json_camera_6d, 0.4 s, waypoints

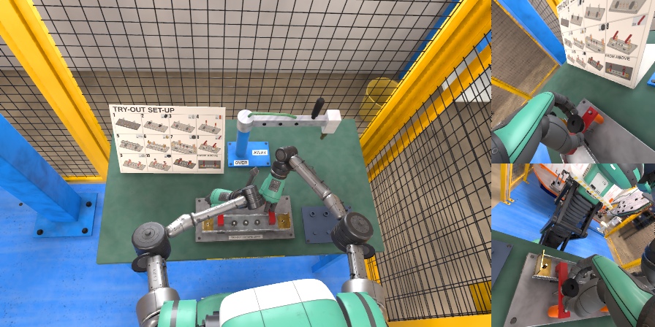R 97 145 1302, -8 44 89, -36 82 -44, 33, tips 15 22 124, 24 71 125, 6 71 126, -10 40 66, -21 39 59. L -90 148 1284, -8 44 90, 95 29 -6, 35, tips 15 -23 124, 24 -72 125, 6 -73 126, -10 -40 66, -22 -39 59. Base. Camera 1336, 8 -44 -89
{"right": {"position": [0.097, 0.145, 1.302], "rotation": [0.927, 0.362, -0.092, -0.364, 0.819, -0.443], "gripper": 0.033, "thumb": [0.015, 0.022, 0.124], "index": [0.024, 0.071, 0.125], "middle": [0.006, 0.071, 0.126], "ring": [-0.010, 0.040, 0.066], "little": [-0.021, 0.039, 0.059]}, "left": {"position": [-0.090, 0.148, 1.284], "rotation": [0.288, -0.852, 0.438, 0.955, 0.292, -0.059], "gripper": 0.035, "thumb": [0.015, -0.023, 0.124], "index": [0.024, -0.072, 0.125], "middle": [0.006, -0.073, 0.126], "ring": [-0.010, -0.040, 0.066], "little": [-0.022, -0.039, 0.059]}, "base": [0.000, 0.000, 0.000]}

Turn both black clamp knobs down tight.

{"right": {"position": [0.098, 0.145, 1.303], "rotation": [0.902, 0.411, -0.129, -0.424, 0.794, -0.435], "gripper": 0.015, "thumb": [0.018, 0.051, 0.115], "index": [0.022, 0.055, 0.121], "middle": [0.005, 0.057, 0.120], "ring": [-0.010, 0.040, 0.063], "little": [-0.021, 0.039, 0.057]}, "left": {"position": [-0.090, 0.148, 1.282], "rotation": [0.337, -0.835, 0.435, 0.938, 0.337, -0.080], "gripper": 0.016, "thumb": [0.016, -0.041, 0.119], "index": [0.023, -0.064, 0.123], "middle": [0.006, -0.064, 0.123], "ring": [-0.010, -0.040, 0.063], "little": [-0.021, -0.039, 0.057]}, "base": [0.000, 0.000, 0.000]}
